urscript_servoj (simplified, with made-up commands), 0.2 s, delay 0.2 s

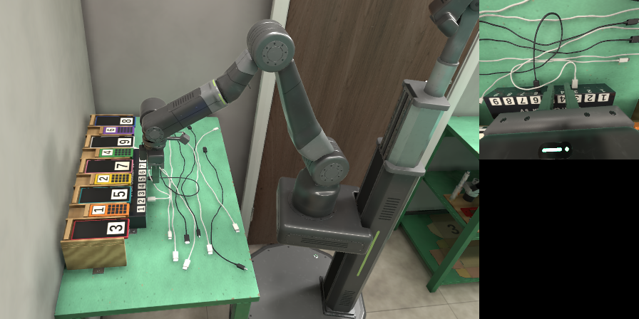R joints -15 39 83 0 58 -2, 574 67 84, 0 0 -100, -28 96 0, 19. Torso joints 357. Camera 335 990 895, -1 -79 -61, -99 -7 11
servoj([-0.2535, 0.6893, 1.4400, 0.0052, 1.0106, -0.0349])
rq_move(210)
set_torso([0.357])

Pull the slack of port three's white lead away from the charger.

servoj([-0.0574, 0.7463, 1.3814, -0.0012, 1.0175, -0.3480])
